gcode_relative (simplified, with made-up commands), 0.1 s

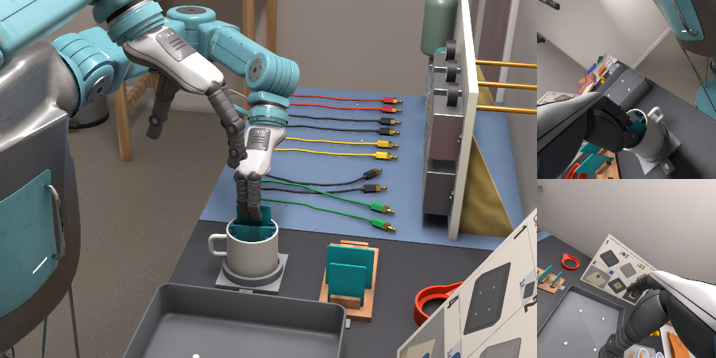R 459 44 363, 0 0 -100, 100 0 0, 96, tips 15 -12 123, 21 106 124, 4 106 125. L 388 299 105, 6 -5 -100, -31 95 -6, 0, tips 16 -38 124, 23 -54 125, 6 -53 125. Base. Camera 935 -632 788, -42 76 -50, 87 49 0

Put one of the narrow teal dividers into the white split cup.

T2 G91 G1 X0.2 Y0.1 Z7.5 A0.5 B0.2 C0.3 S5.1
T2 M100 (thumb) 0.1 2.6 0.1
T2 M100 (index) -0.1 -2.7 0.1
T2 M100 (middle) -0.1 -3.6 0.2
